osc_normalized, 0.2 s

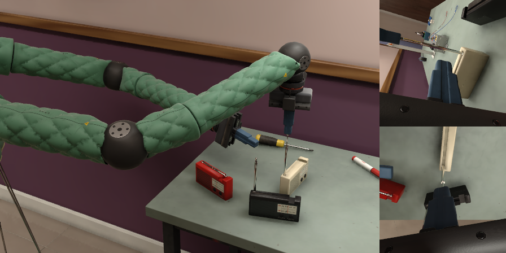R 983 -483 221, 0 0 -100, 85 -53 0, 0. L 916 -401 146, 55 -81 -21, -19 12 -97, 0. Camera 377 -1641 886, 24 86 -45, 96 -27 -2

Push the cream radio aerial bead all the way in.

[0.003, 0.003, -0.109, 0.000, 0.000, 0.000, 1.00, 0.002, -0.001, -0.002, 0.000, 0.000, 0.000, 1.00]
